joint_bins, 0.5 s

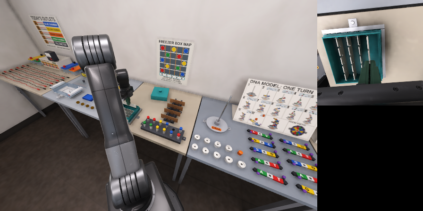R joints 5 42 77 0 60 -46, 596 -115 881, 0 0 -100, 65 -76 0, 1. Torso joints 395. Base. Camera -92 -36 1443, 67 -32 -67, -43 -90 0

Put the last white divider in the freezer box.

128 130 128 128 126 128 0 128 128 128 128
